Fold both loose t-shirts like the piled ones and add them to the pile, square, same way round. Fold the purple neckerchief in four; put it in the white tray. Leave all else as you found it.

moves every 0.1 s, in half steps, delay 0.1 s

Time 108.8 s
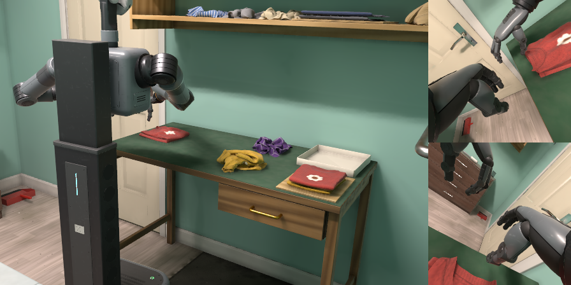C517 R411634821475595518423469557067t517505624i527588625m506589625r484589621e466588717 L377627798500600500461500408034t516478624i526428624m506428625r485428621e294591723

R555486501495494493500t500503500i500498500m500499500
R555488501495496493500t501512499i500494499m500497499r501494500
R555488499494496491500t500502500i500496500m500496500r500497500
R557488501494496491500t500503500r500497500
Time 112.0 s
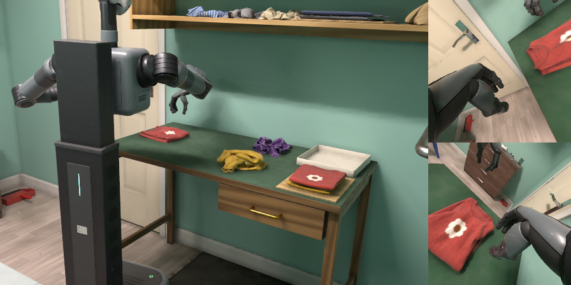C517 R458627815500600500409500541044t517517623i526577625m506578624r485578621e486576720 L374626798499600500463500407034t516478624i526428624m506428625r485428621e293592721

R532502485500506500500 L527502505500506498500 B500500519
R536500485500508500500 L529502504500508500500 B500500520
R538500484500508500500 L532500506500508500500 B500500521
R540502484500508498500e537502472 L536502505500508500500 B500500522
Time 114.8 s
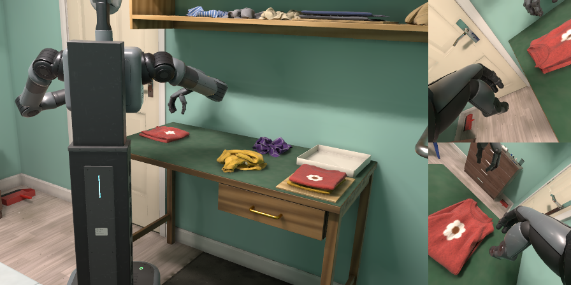C517 R457627815500600500408500540044t517517623i526577625m506578624r485578621e503579724 L373627798500600500463500407034t516478624i526428624m506428625r485428621e299601715

R528500486500506500500 L525502503500506498500 B500500511
R528500486500506500500 L525502503 B500500510
R524502489500504500500 L521502502500504500500 B500500509
R518502490500504500500 L517500503500504500500 B500500507
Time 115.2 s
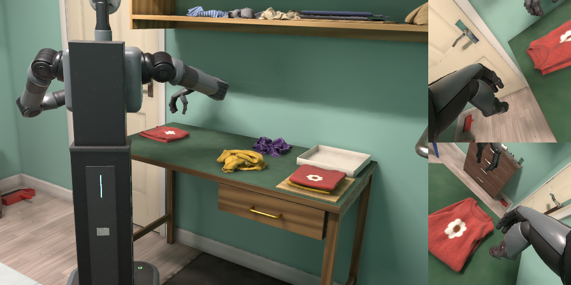C517 R459627815500600500409500541044t517517623i526577625m506578624r485578621e505578723 L374627798500600500463500407034t516478624i526428624m506428625r485428621e300601715

R515500493500504500500 L513500504500504500500 B500500506
R513500493 L511502502 B500500504
R511500494500502500500 L510502500500502500500
R509500494 L508502500
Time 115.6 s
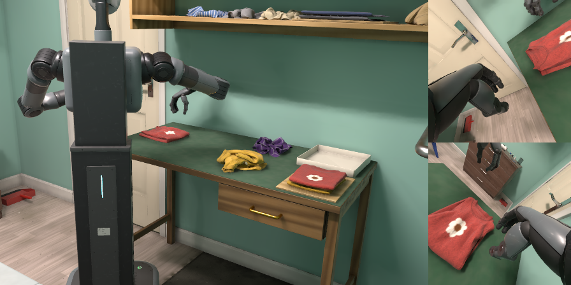C517 R460627814500600500409500542044t517517623i526577625m506578624r485578621e506577722 L375627798500600500462500408034t516478624i526428624m506428625r485428621e301601715

R507502496500502500500 L506502501500502500500
R504502497
L500500500
hold
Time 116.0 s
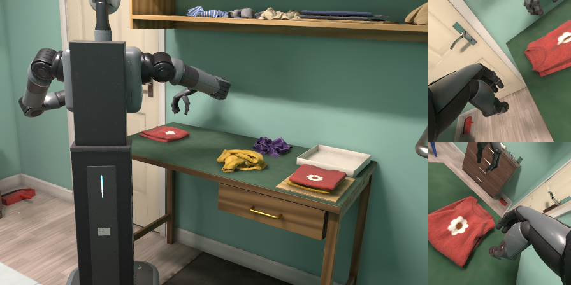C517 R461627814500600500410500543044t517517623i526577625m506578624r485578621e507576721 L377627798500600500461500408034t516478624i526428624m506428625r485428621e302601716

hold
R496502501t500499500 L502502500500498500500t500501500i500499500r500499500
R485506505500494500500t500497500i500503500m500502500r500503500 L516506497500488500500t500506500i501494500m500494500r499494500
R471510510500488500500 L532510496500476500500t500508500i501492500m500492500r499492500
R465512511500486500500i500502500m500502500 L540512496500468500500
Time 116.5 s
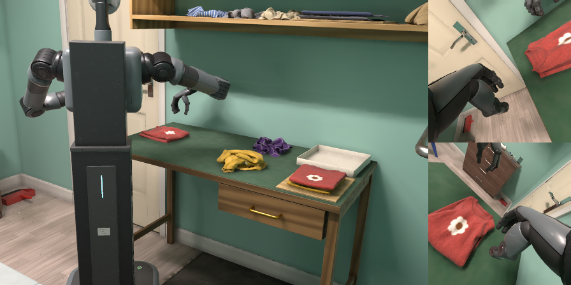C517 R460627814500600500409500541046t517516623i526578625m506578624r485578621e506577721 L379627798499600500464500407037t516480624i526426624m506426625r485426621e304602716

R465512511500488500500 L542512496500468500500
R465510511500488500500 L542510494502468500500
R465510511500486500500 L541510492502468500500
R465510511500486500500 L541510492500470500500
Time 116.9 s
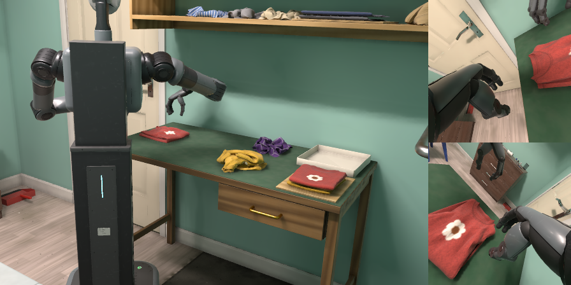C517 R453630816500600500405500532049t517514623i527580625m506580624r484580621e502579727 L388629797500600500487500401050t516486624i527420624m506420625r484420621e314605719

R465512511500486498500 L542512494500470500500
R465512511500486498500 L542512496500468500500e554492524
R466512513500488500500 L542510494500468500500e547484531
R465512511500488500500 L540510494502470500500e554486524
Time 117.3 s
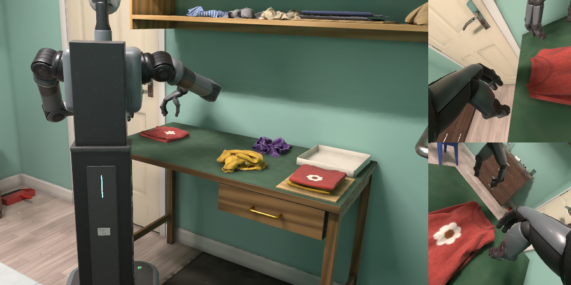C517 R446632819500600500402500522049t517514623i527580625m506580624r484580621e496581733 L397631796500600500511500401050t516486624i527420624m506420625r484420621e326606722

R464512511500486500500 L540512494500470498500e564494514
R467512511502486500500 L538512496500470498500
R469516508500488500500 L536516497500470500500
R475520505500492500500 L531522500500478500500
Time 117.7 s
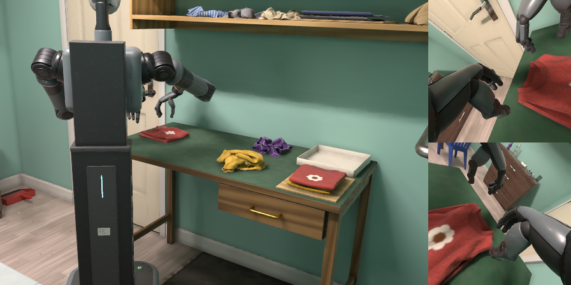C517 R439635821500600500401500512049t517514623i527580625m506580624r484580621e490582738 L406633795500600500533499406050t516486624i527420624m506420625r484420621e337605725

R476524503 L523528504500488500500
R480528500 L518532507500492500500e527486511
R479530498 L516534507502494500500e518478519
R483532497 L514536509502494500500e518476521
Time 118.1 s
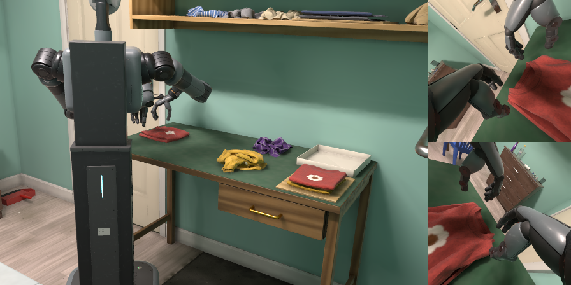C517 R434639822500600500400500508049t517514623i527580625m506580624r484580621e486584740 L412639796500600499544500410050t516486624i527420624m506420625r484420621e345603726

R485530497 L512534510500492500500e520478518
R489520498 L509520504e518486511
L502506500e511492504
L498500498
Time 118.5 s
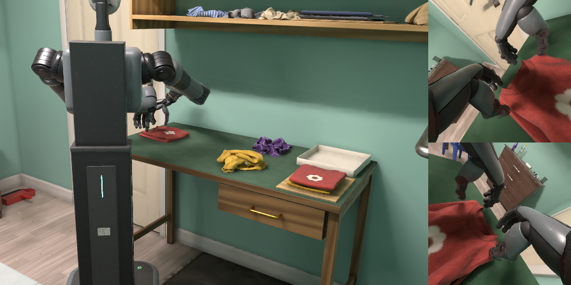C517 R432645822500600500400500508049t517514623i527580625m506580624r484580621e484587740 L415645797499600500549500413050t516486624i527420624m506420625r484420621e347600729

hold
hold
hold
R496512501 L498510502
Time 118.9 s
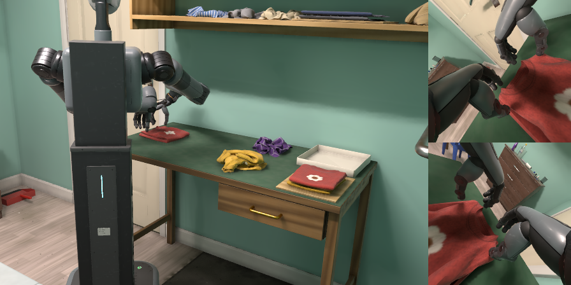C517 R432645822500600500400500508049t517514623i527580625m506580624r484580621e484586740 L415645797500600500549500413050t516486624i527420624m506420625r484420621e347599729

R494520499 L497520505e505492507
R490524500 L495524505e504490509
R490522500 L493522505e504490507
R494514499 L496514503e507492505
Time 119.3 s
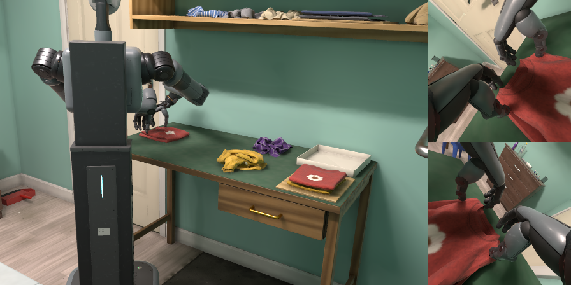C517 R431649822500600500400500508049t517514623i527580625m506580624r484580621e482588740 L415649798499600500548500413050t516486624i527420624m506420625r484420621e347599730

hold
hold
hold
L498502498
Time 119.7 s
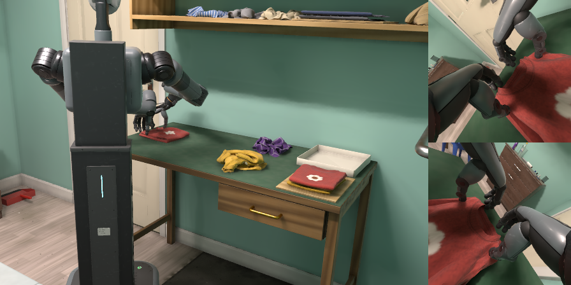C517 R430650822500600500400500508049t517514623i527580625m506580624r484580621e482588741 L415650799500600500548500412050t516486624i527420624m506420625r484420621e347598731

hold
hold
L498502498
hold
hold
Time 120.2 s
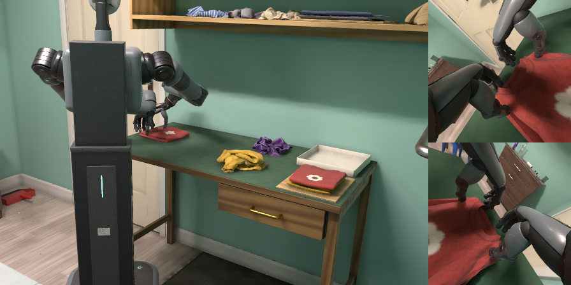C517 R430650822500600500400500508049t517514623i527580625m506580624r484580621e482588741 L415650798500600500548500413050t516486624i527420624m506420625r484420621e347598731

hold
R498508500 L498508498
R498516500 L498516498e507492505
R498520500 L498520500e506488509
R498520500 L498520500e507490507
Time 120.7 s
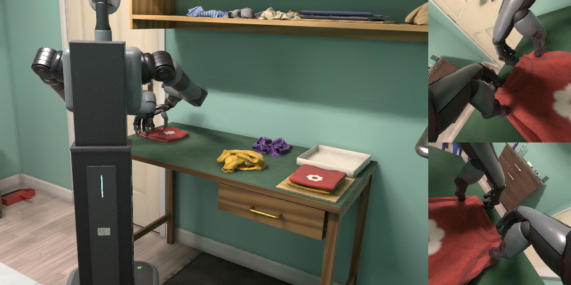C517 R430652822500600500400500508049t517514623i527580625m506580624r484580621e481589741 L415652798500600500548500413050t516486624i527420624m506420625r484420621e346598731

R498514500 Lt501500500e509494502
hold
R500508500 L496510501500500500500
hold
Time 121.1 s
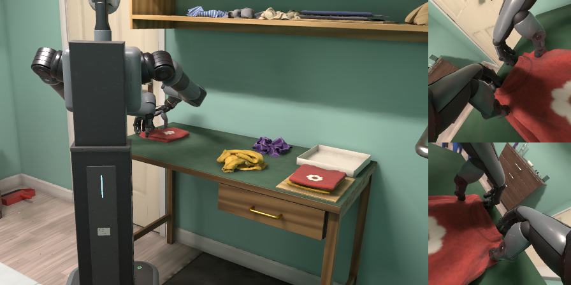C517 R430653822500600500400500508050t517513623i527580625m506580624r484580621e480589741 L415653798500600500548500412050t516486623i527420624m506420625r484420621e346596732

hold
Rt500501500r500497500 Lt501498501i500502501m500502500r500502500
Rt500506500i500497500m500499500r501494500 Lt501493500i500504500r501506500
Rt500502500i500498500m500498500r500498500 Lt501486498i499508499m500504499
Rt500507500i500497500r500496499 Lt502481497i499509499m500506499r500505500
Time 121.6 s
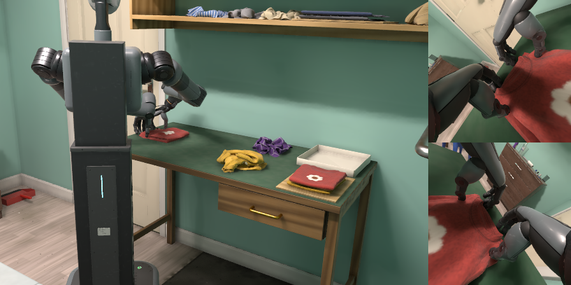C517 R430653822500600500400500508048t517514623i526579625m506580624r485577621e480589741 L415653798501600500548499412047t516485624i526423625m506421625r485423621e346596732

Rt500503500i500498500m500498500r500500499 Lt502481497i499508499m500506499r500503500
Rt501506500i500497500r500496500 Li500506499m500505499r500504500
R496508501t501516498i499492499m500496499 Lt501494500i500503500m500504500r501506500
Rt502525495i499487498m500493499r500497500 L495506503t500500501
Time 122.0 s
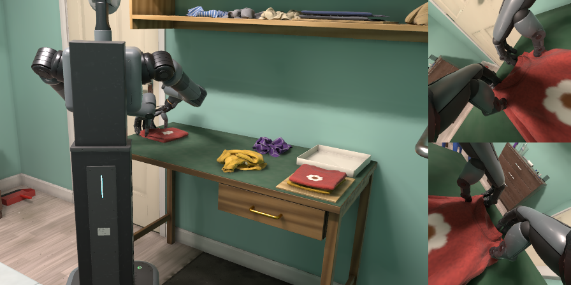C517 R431654822500600500400500509044t517516623i526575625m506577624r485574621e480589741 L415654798500600500548500412023t517469621i525432623m506428623r485428621e346597732

Rt502526494i499487497m500492498r500497500 Lt500502501i500500501r500504500
Rt502516496i499492498m500493499r500495500 Lt500504501i500498500m500499500r500499500
Rt500503500i500497500r501493500 Lt500507501i500496500m500497500r500496500
Rt500495502i500501501m500498501 Lt500509502i500495501m500497501r499494500
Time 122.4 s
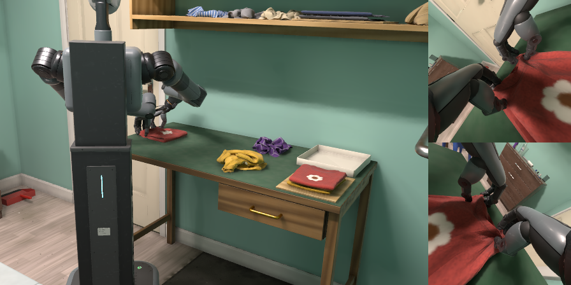C517 R430654822500600500400500508009t518540619i525562622m506568623r485569621e480589741 L415654798500600500548500412025t517471622i526431624m506429624r486432621e346597732

Rt499493503r500495500 L498508498t499509502i500496501
Rt499493503i500502501m500499501 Lt499510501r500497500
Rt499493502r500497500 Lt499511501
Rt499494502i500501501 Lt499511501
